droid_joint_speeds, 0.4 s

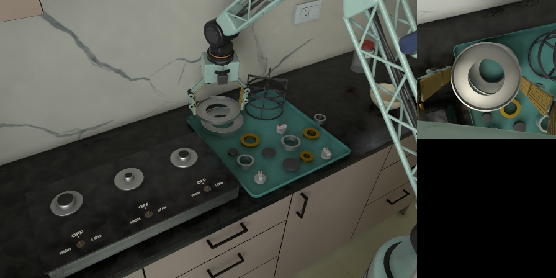R joints -11 35 97 -5 42 35, 843 138 940, 12 -4 -99, -35 -94 0, 169. Torso joints 21. Camera -103 714 1737, 66 -37 -65, -50 -87 -1

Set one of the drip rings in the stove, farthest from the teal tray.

[-0.27, -0.06, -0.05, -0.03, 0.12, 0.28, 0.10, 0.000]
